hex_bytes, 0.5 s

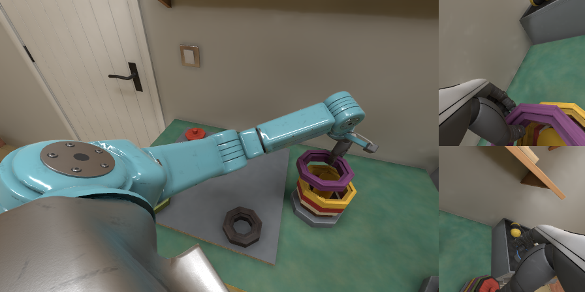R 444 98 136, 0 100 0, 80 0 60, 96, tips 15 -12 123, 21 106 124, 4 106 125. L 351 437 438, -4 100 -4, -74 -5 -67, 17, tips 15 -31 124, 22 -62 125, 4 -63 125. Base. Camera 618, 0 66 75, 100 0 0

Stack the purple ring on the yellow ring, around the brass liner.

8008008008008008000008008008008008008008008008008EA7998887F47FD7FCF9B800800800800800800800800800800800800
